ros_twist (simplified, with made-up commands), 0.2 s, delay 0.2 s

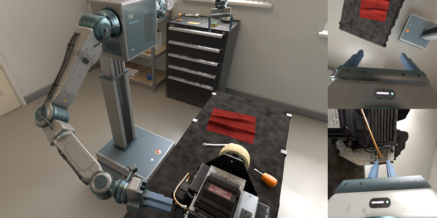R 633 -594 192, 96 27 -8, 5 10 99, 22. L 429 404 423, 19 -23 -96, -95 -29 -12, 110. Camera 775 -855 776, -41 69 -60, 86 51 0

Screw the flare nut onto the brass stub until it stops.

right_twist: {linear: {x: -0.043, y: -0.062, z: 0.029}, angular: {x: -0.25, y: 0.06, z: 0.35}}
right_gripper: {position: 0.045}
left_twist: {linear: {x: 0.000, y: 0.000, z: 0.000}, angular: {x: 0.00, y: 0.00, z: 0.00}}
left_gripper: {position: 0.110}
